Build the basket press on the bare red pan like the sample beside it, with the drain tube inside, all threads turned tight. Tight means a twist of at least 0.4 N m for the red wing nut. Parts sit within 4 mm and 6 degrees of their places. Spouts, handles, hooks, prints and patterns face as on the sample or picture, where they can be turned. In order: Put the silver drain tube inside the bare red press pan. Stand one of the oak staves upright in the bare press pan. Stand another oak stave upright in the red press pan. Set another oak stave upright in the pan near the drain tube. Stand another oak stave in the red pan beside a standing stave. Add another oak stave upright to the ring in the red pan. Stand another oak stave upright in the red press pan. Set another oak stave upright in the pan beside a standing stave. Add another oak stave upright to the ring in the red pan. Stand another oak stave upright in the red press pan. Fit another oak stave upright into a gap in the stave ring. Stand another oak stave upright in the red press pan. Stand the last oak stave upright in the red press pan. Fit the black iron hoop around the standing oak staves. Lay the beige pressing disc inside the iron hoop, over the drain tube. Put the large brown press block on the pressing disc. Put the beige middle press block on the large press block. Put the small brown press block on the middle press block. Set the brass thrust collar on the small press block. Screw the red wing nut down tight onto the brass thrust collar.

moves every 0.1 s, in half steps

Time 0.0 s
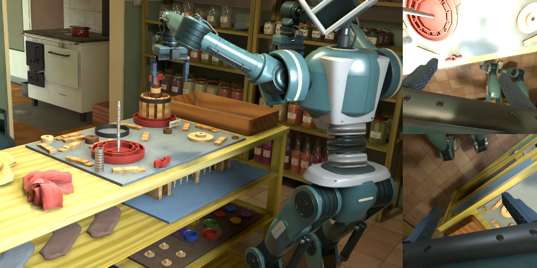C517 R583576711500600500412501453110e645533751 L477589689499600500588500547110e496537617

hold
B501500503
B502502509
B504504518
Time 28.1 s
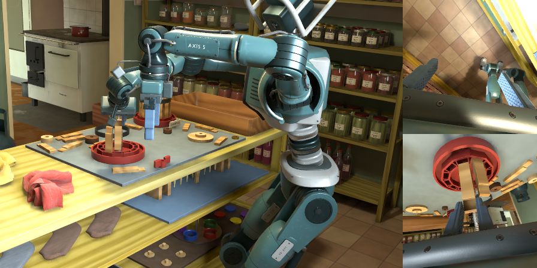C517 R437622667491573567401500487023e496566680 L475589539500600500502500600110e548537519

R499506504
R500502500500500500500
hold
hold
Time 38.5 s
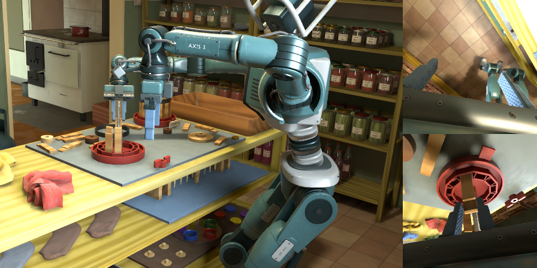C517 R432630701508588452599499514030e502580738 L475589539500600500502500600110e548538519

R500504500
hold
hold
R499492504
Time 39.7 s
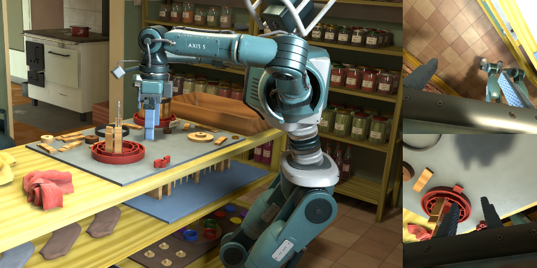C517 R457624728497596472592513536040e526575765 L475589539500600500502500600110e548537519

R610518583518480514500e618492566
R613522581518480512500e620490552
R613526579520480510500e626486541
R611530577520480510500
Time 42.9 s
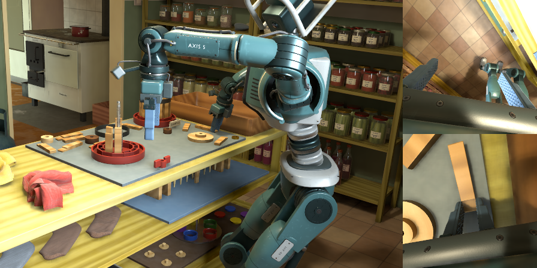C517 R525657776479596517560499580023e598562773 L475589539500600500502500600110e548537519

R498490498500500500509
R495478495500496498500
R479458482503484493500
R460440464505470487500
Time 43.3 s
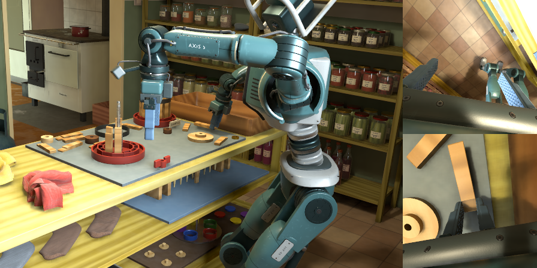C517 R523652775480596517556497583023e598561773 L476589539500600500502500600110e548537519

R442436442506456481509
R427442425509446475500
R419454415507442473500
R416468408505442474500
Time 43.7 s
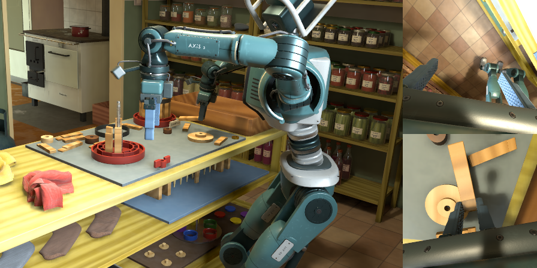C517 R508639759491598516518485597024e579567779 L475589539500600500502501600110e548537519

R417482404503442474500
R415492402501440474500
R415502402499440475500e350538463
R417512404496442477500e358526446
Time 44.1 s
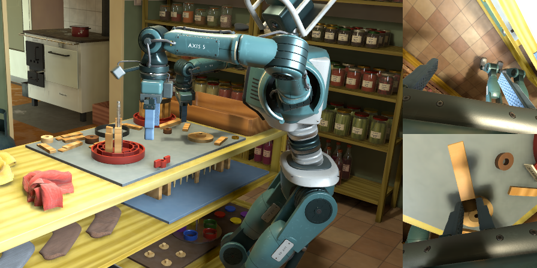C517 R488637738504599516470486595024e545578775 L475589539500600499502501600110e548537519

R420522409494444476500
R424528418494448478500
R439526437495462485500
R454516452495478493500
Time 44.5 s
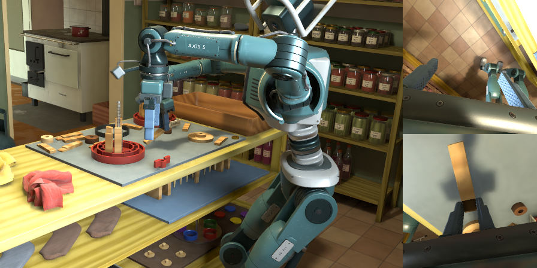C517 R472642720516598515436498577024e521583760 L475589539500600499502501600110e548538519

R466494465496490501500
R469470472495498505500
R465456469493500507500
R462452466492500509509
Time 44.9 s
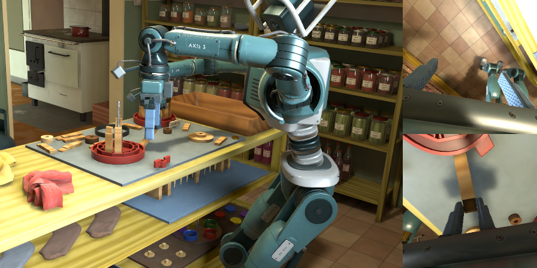C517 R465637713513598512433500574024e515582755 L476589539500600499502501600110e548538519

R458458463494500509500
R459466461495500507500
R464478466495500505500
R472484474495500505500
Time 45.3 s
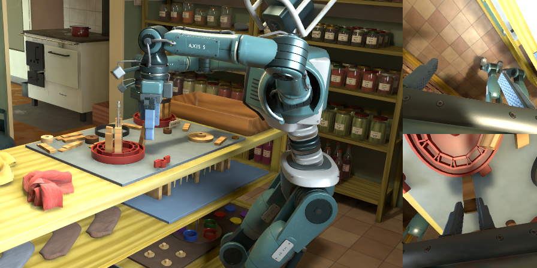C517 R456629705509599508433500574024e509579748 L475589539500600500502500600110e548538519

R485482485
R494474491500494502500
R497462483500472502500
R498452469502448502500
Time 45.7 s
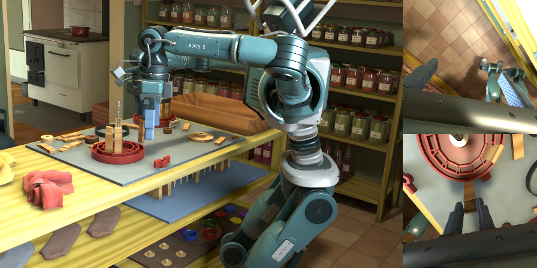C517 R453623701506600507426500567024e507577746 L475589539500600500502500600110e548538519

R493456444504426503500
R489468420504410503500
R485482409506404501500
R483494409508404502500
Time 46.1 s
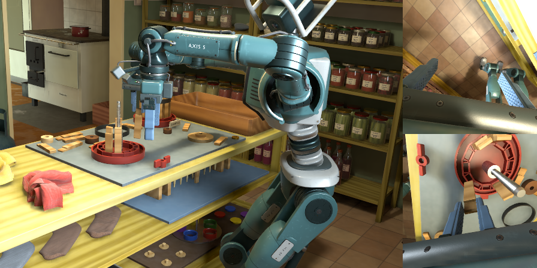C517 R451616688499599510402498518024e500572736 L475589539500600500502500600110e548538519

R481508419510406502500
R480520437512410500500
R481526462510430500500
R483526482506454499500
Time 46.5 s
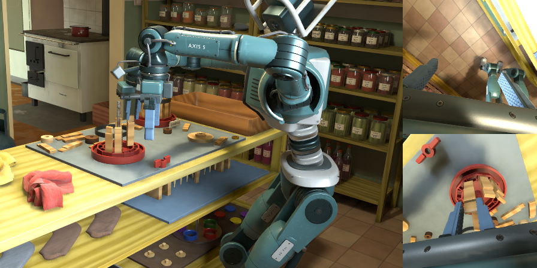C517 R447619671490598515415500447024e496571724 L475589539500600500502500600110e548538519

R491520496502478498500
R496510499500494500500
R500504500
hold
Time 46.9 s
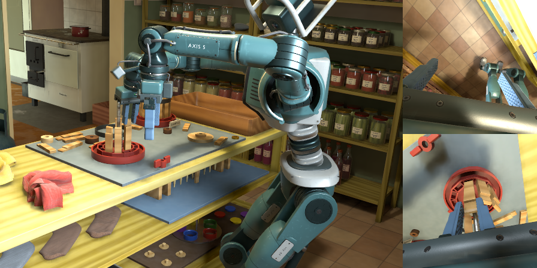C517 R445622671489598515421501439024e496572723 L475589539500600500502500600110e548538519

hold
hold
R500504500500500500490
R500508500502500500500
R500512500
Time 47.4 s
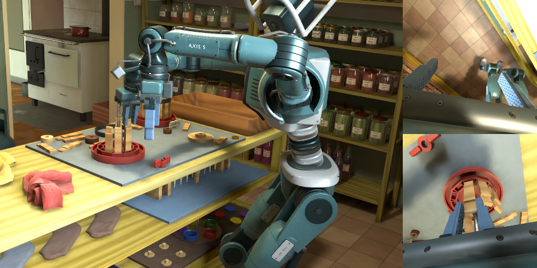C517 R445623671489598516421501439023e496573723 L475589539500600500502500600110e548538519

R500518500502500502500
R500522500
R500524500
R500522500
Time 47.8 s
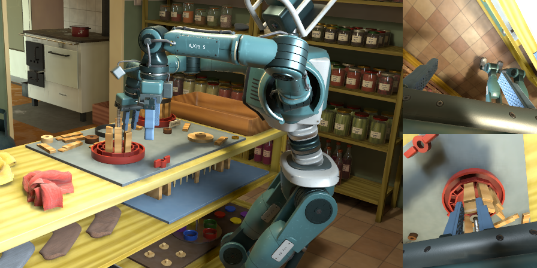C517 R445628671488598517421501439023e496575723 L475589539500600500502500600110e548538519

R500516500
hold
hold
hold
R500504500500500500510
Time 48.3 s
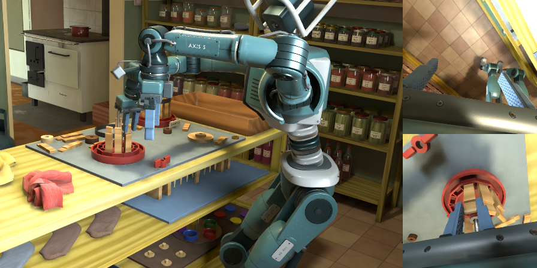C517 R445629671488598517421501439023e496576722 L476589539500600500502500600110e548538519

R500504500500500500506
R500504500
hold
R502494500
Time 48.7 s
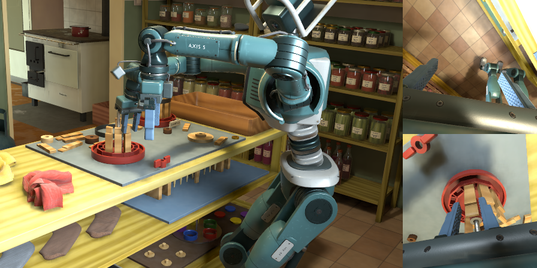C517 R445630671488598517421501439033e496576722 L475589539500600500502500600110e548538519

R503486496
R513476498496504499500
R531468508491512502500
R555468531483520503511
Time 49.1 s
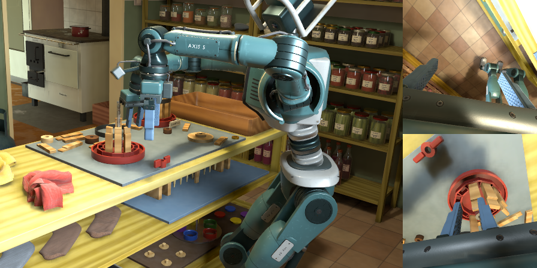C517 R450624672487598513417497444029e497574726 L475589539500600500502500600110e548538519

R579480556477528504500
R593494577475532503500
R597504588475530501500
R598510592476528499500
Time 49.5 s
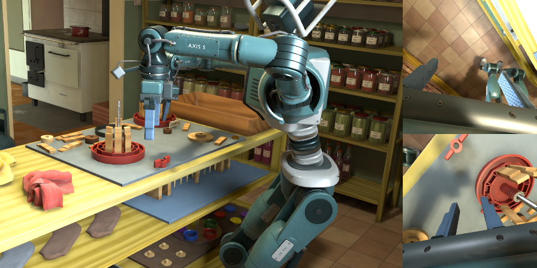C517 R468623687485599500408486463040e512577752 L475589539500600500502500600110e548538519

R598516594478528500500
R595520596480526498500
R595524596480524496500
R593526596480524496500
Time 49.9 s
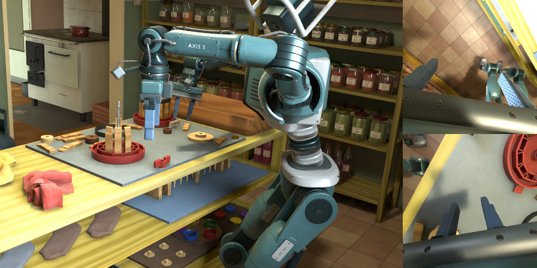C517 R492628710484598485403482487040e544577774 L475589539500600500502500600110e548538519

R593528596480522496500
R592530593479522494500
R590534593479524494500e665442489
R588538595479526492500e646450473
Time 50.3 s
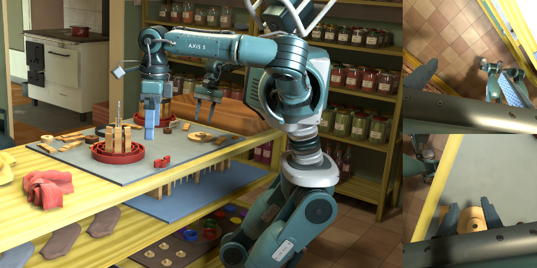C517 R513635730483595472401485507040e583565778 L475589539500600500502500600110e548538519

R588542595477526491500e623460463
R585548588476526489500
R580554579476528489500
R564552559478524490500
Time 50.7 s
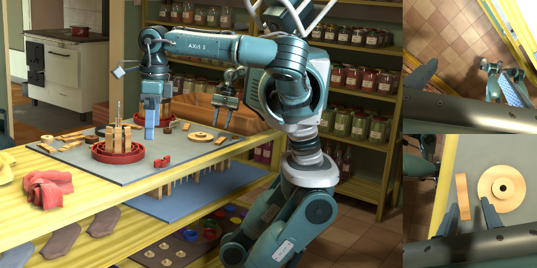C517 R531646748483589457405496530040e604559770 L475589539500600500502500600110e548538519

R540544536483516491500
R519532516493510495500
R506518503498504498500
hold
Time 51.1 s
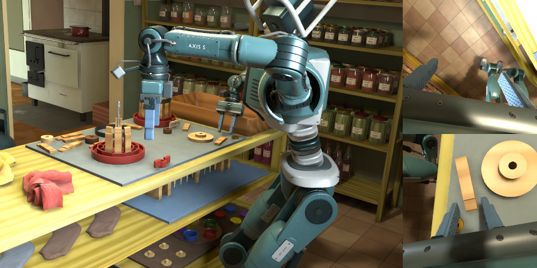C517 R535652751482587453407500536040e605560770 L475589539500600500502500600110e548538519

hold
R500500500
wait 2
R500510500
R502518500
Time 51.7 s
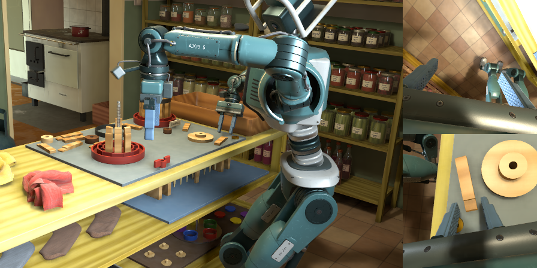C517 R535652751483587453407500536040e604560771 L475589539500600500502500600110e548538519

R502522500
R500520500
R500512500
R500504500
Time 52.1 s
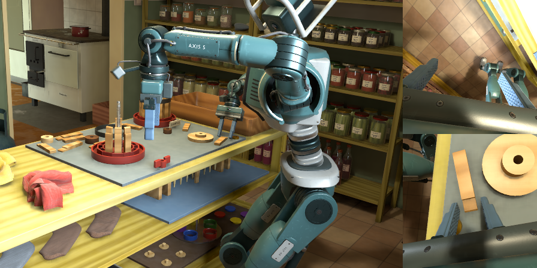C517 R535656751483587453407500536040e602561772 L475589539500600500502500600110e548538519

hold
R500500500498500500460
hold
hold
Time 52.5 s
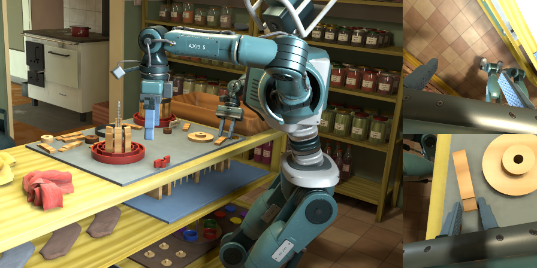C517 R535657751483586453407501536026e602561772 L475589539500600500502500600110e548538519

hold
hold
hold
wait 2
R498492498502500500509
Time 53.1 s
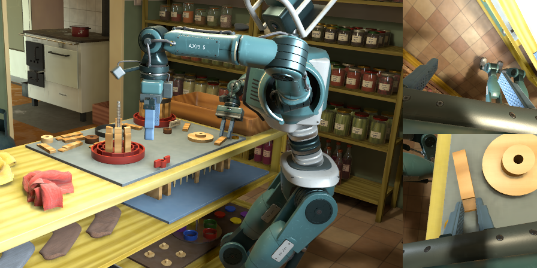C517 R535656751483586453407501536023e602561772 L475589539500600500502500600110e548538519

R493480497502500498500
R476458489508506491500e498490500
R455442479515512485500e487486506
R430440464522516480509e447496520
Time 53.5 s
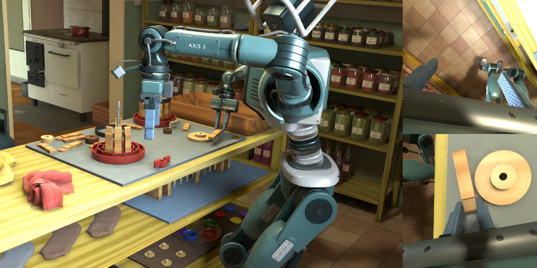C517 R530648749486590460408504540023e601559772 L475589539500600500502500600110e548537519

R408446451525518478500e414524532
R393458444527520479500
R389468444526522481500
R385478441525522485500
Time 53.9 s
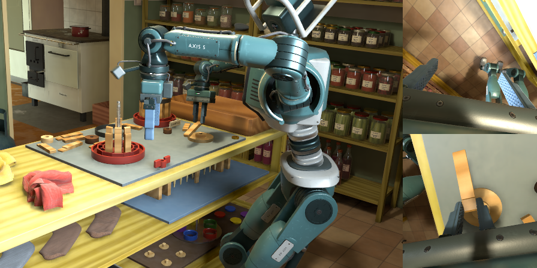C517 R504638737499599483418509556024e575568779 L475589539500600499502501600110e548538519

R386488439525520485500e322566482
R386496437527520485500e323554457
R388502435529520487500e328542432
R400508438527518489500
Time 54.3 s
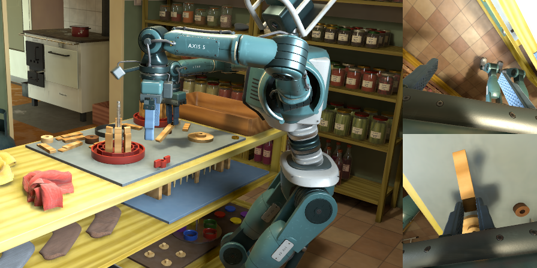C517 R478637723509600503428504569024e536581771 L475589539500600499502501600110e548538519

R415512445522516490500
R439510456513510494500
R458502465504504501500
R465484469497502506500
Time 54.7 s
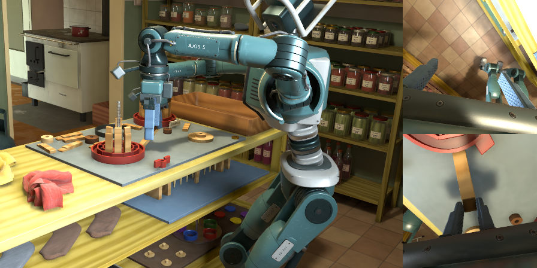C517 R466637714513599511433500574024e517584757 L475589539500600500502501600110e548538519

R467470471494500509500
R472470474492500509509
R481476480495500507500
R490474490497496504500
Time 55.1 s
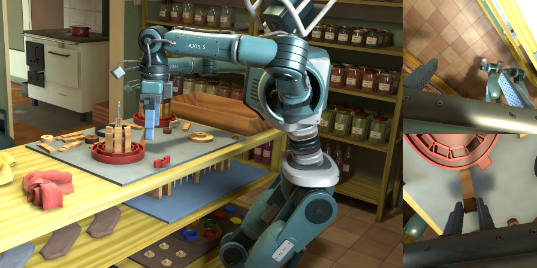C517 R460631709507600507433500574024e514582754 L475589539500600500502500600110e548538519

R499466496499490504500
R503452493501468506500
R505442487504444511500
R505444473508424514500
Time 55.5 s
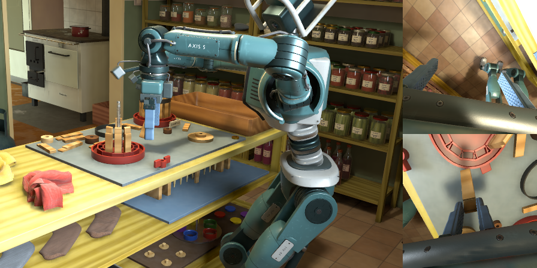C517 R461620706498600509413493550024e514578754 L475589539500600500502500600110e548538519

R506450460511410514500
R502462447517406516500
R497476440522406514500
R492488437526406513500
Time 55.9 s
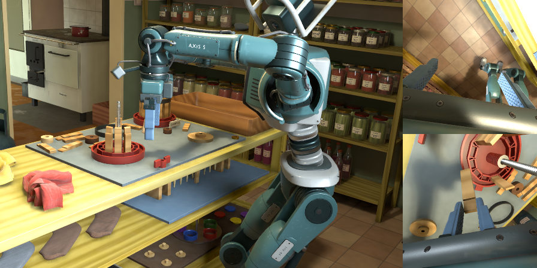C517 R461612694478596515404481478024e510574751 L475589539500600500502500600110e548538519

R484498436530406512500
R477514439535408511500
R470526443539414510500
R468536457535426509500
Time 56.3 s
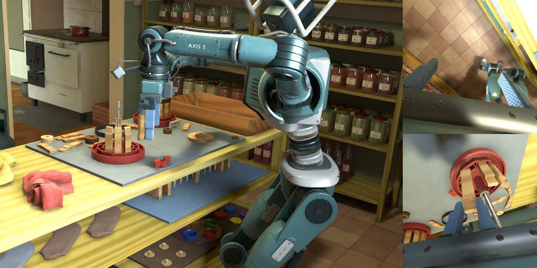C517 R455616681459589520442491419024e504572742 L475589539500600500502500600110e548538519

R469540472529442506500
R478532486518464503500
R489520496508484502500
R496510499
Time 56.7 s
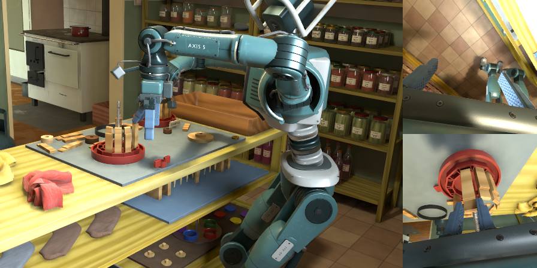C517 R451622679453586520462501407024e502573738 L475589539500600500502500600110e548538519

R500504500
hold
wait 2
R498504500502500502490
R498508500
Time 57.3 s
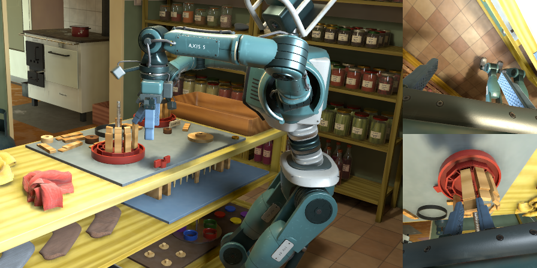C517 R450623679452586520462501408024e502573738 L475589539500600500502500600110e548538519

R500514500
R500518500
R500524500
R500526500500500500500
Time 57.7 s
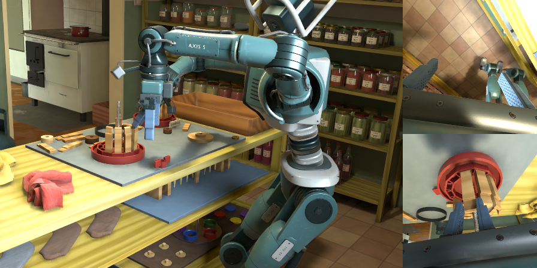C517 R450627679452585521462501408023e502575738 L475589539500600500502500600110e548538519

R500518500
R500508500
R500504500
hold
hold
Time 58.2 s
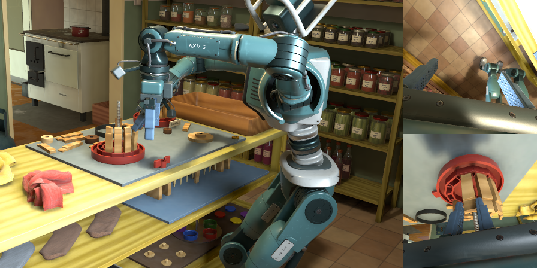C517 R450629679452585521462501408023e502576738 L476589539500600500502500600110e548538519

R500504500500500500510
R500504500500500500506
hold
hold
